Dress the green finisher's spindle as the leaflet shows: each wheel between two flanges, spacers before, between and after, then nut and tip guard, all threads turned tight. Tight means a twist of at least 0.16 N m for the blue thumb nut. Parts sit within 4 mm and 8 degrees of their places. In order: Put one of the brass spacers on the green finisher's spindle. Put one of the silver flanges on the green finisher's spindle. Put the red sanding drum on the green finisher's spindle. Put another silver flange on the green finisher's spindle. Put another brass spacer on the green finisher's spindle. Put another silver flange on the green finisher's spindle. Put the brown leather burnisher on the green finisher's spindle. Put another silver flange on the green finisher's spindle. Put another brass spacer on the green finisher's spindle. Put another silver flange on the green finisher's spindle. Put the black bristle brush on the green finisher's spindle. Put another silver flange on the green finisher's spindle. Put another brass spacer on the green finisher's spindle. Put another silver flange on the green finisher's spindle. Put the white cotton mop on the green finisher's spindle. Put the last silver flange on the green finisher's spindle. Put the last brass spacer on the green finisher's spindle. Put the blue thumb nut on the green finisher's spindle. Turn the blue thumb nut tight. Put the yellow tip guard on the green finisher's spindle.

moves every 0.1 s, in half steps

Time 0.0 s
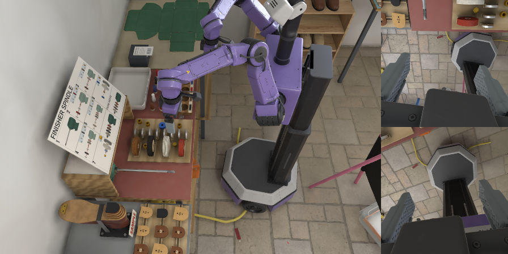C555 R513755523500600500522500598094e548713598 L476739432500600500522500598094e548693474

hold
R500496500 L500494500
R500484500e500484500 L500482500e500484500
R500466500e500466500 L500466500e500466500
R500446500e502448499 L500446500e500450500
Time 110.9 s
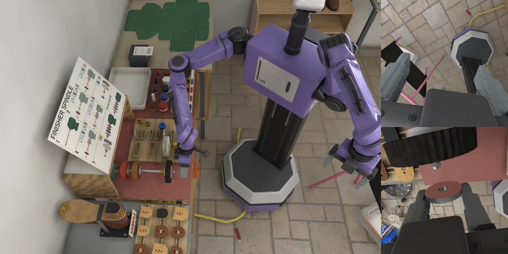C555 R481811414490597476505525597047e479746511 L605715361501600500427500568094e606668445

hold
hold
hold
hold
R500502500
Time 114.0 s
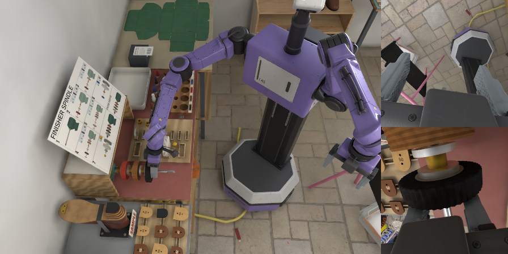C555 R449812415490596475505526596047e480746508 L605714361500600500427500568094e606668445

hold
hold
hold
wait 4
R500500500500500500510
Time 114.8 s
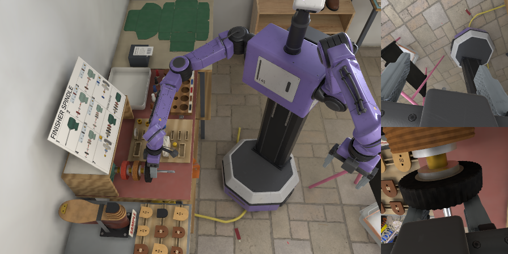C555 R448812415490596475505526596047e480746508 L605714362500600500427500568094e606668445

hold
hold
hold
R505484503
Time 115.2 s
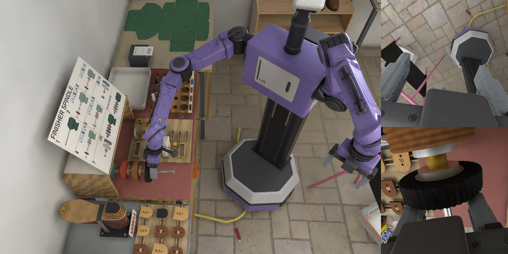C555 R448812415490596475505526596057e480746508 L605714361500600500427500568094e606668445

R513460511500502500500
R520430528503510497500e480470539
R525410551507522494500e474458555
R516418581510532491500e471462568
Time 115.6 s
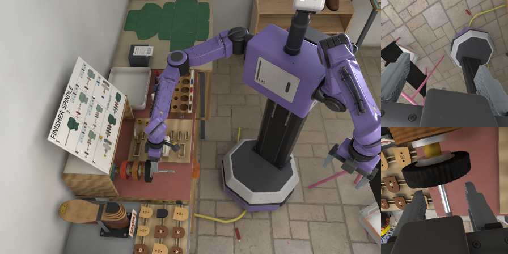C555 R451804419490596476509525596057e477743513 L605715361501600500427500568094e606669445

R499448608511540489500
R482486628511542489474
R466520638511540489500
R460540640511536489500
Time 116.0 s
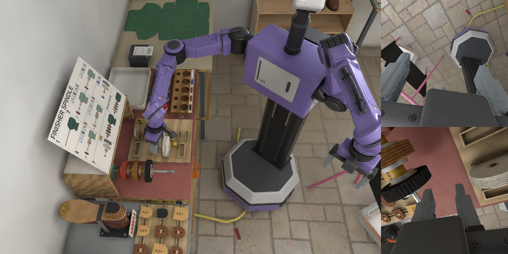C555 R449799439491598484533518593031e473739527 L605714362500600500427500568094e606668445

R456550641512534490500
R456552641512534490500
R456552639510534491500
R455550637510534491500
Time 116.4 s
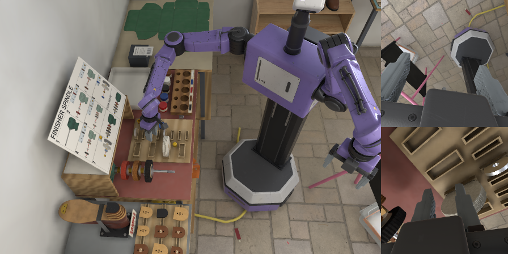C555 R442807461493599491550511586031e472740543 L605714361500600500427500568094e606668445

R455552637510534491500
R457552637510534491500e513510575
R457552637510534491500e516512570
R459548628510532491500
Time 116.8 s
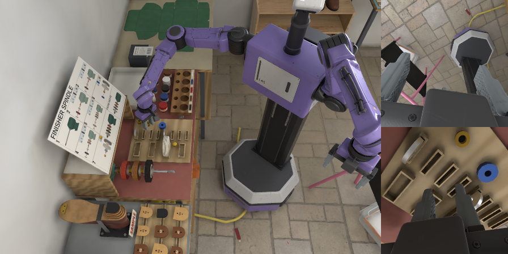C555 R435815482497600496566505575031e474742556 L605714362500600500427500568094e606669445

R463542614509528493500
R472532585507522494500
R483518552
R494508522
